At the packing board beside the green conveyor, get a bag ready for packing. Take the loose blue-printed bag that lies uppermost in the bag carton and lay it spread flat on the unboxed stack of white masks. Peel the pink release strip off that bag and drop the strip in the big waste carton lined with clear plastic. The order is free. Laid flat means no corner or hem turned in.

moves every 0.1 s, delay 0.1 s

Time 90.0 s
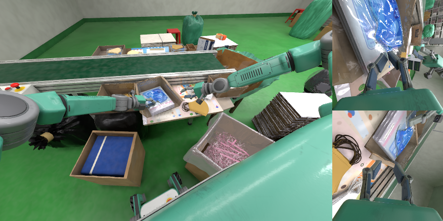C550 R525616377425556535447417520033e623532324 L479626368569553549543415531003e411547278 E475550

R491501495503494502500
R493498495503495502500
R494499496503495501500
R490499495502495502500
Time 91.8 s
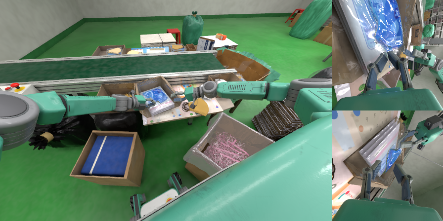C550 R509622375413545518453412495024e620564321 L479626368569553549543415531003e411547278 E475550

R483506505
R486506503
R489503502e489511503
R494501501
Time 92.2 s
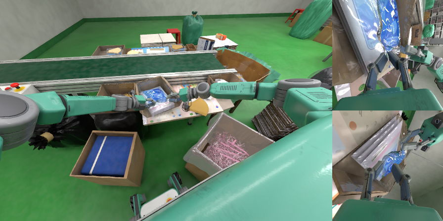C550 R503625377413546518453412495022e614567324 L479626368569553549543415531003e411547278 E475550

R498499499500500500497
hold
R500498499500500500478
R499498499
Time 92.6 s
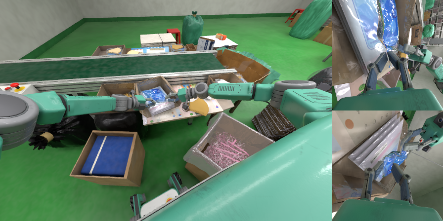C550 R502626377413546517453412495022e614568324 L479626368569553549543415531003e411547278 E475550

hold
hold
hold
hold
